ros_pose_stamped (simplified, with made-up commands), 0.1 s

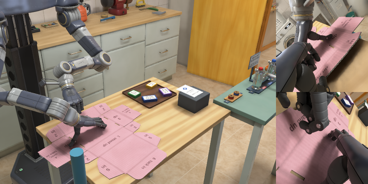R 556 -143 -4, 7 2 -100, 0 100 2, 96, tips 16 -37 105, 22 130 106, 4 131 108, -13 131 105, -30 124 84. L 445 -122 34, 20 -9 -98, -89 40 -22, 22, tips 14 -22 105, 16 -75 107, 6 -44 75, -10 -40 66, -21 -39 59. Base. Camera 1304 -756 741, -53 70 -48, 79 61 1
right_pose: {position: {x: 0.5556, y: -0.1428, z: -0.0036}, orientation: {x: 0.000, y: 0.999, z: 0.012, w: 0.033}}
right_gripper: {position: 0.0960}
right_thumb: {thumb_x: 0.0161, thumb_y: -0.0375, thumb_z: 0.1046}
right_index: {index_x: 0.0215, index_y: 0.1302, index_z: 0.1063}
right_middle: {middle_x: 0.0038, middle_y: 0.1306, middle_z: 0.1078}
right_ring: {ring_x: -0.0127, ring_y: 0.1307, ring_z: 0.1047}
right_little: {little_x: -0.0304, little_y: 0.1242, little_z: 0.0845}
left_pose: {position: {x: 0.4452, y: -0.1223, z: 0.0339}, orientation: {x: -0.539, y: 0.835, z: -0.094, w: 0.058}}
left_gripper: {position: 0.0224}
left_thumb: {thumb_x: 0.0138, thumb_y: -0.0222, thumb_z: 0.1049}
left_index: {index_x: 0.0163, index_y: -0.0753, index_z: 0.1074}
left_middle: {middle_x: 0.0060, middle_y: -0.0439, middle_z: 0.0746}
left_ring: {ring_x: -0.0099, ring_y: -0.0402, ring_z: 0.0663}
left_little: {little_x: -0.0212, little_y: -0.0394, little_z: 0.0592}
base: {forward: 0.0000, left: 0.0000, turn_left: 0.000}

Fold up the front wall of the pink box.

right_pose: {position: {x: 0.5495, y: -0.1436, z: -0.0157}, orientation: {x: -0.002, y: 1.000, z: 0.001, w: 0.026}}
right_thumb: {thumb_x: 0.0219, thumb_y: -0.0352, thumb_z: 0.1057}
right_index: {index_x: 0.0215, index_y: 0.1302, index_z: 0.1064}
right_middle: {middle_x: 0.0083, middle_y: 0.1226, middle_z: 0.1129}
right_ring: {ring_x: -0.0126, ring_y: 0.1306, ring_z: 0.1047}
right_little: {little_x: -0.0308, little_y: 0.1248, little_z: 0.0831}
left_pose: {position: {x: 0.4355, y: -0.1206, z: 0.0217}, orientation: {x: -0.532, y: 0.831, z: -0.137, w: 0.086}}
left_gripper: {position: 0.0232}
left_thumb: {thumb_x: 0.0144, thumb_y: -0.0207, thumb_z: 0.1054}
left_index: {index_x: 0.0161, index_y: -0.0749, index_z: 0.1077}
left_middle: {middle_x: 0.0060, middle_y: -0.0439, middle_z: 0.0747}
left_ring: {ring_x: -0.0102, ring_y: -0.0403, ring_z: 0.0667}
left_little: {little_x: -0.0210, little_y: -0.0395, little_z: 0.0591}
